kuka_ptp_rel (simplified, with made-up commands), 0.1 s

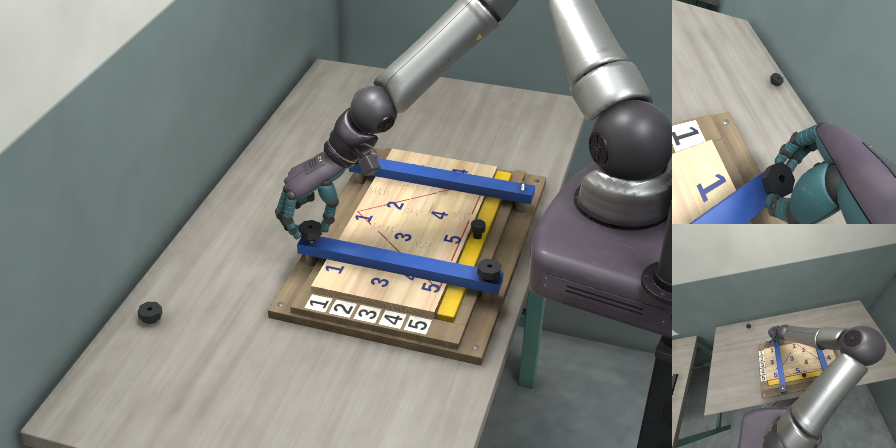R joints 42 63 55 107 90 -16 -153, 554 82 85, 1 0 -100, 77 64 0, 32, tips 15 23 124, 23 70 125, 6 69 125, -11 43 56, -22 42 51. Torso joints 785. Base. Camera -222 1319 1148, 41 -70 -59, -87 -49 -2

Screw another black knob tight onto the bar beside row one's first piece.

PTP_REL {A1 0.42, A2 1.12, A3 1.86, A4 0.79, A5 -6.25, A6 -4.27, A7 8.76}
GRIP(16.2)
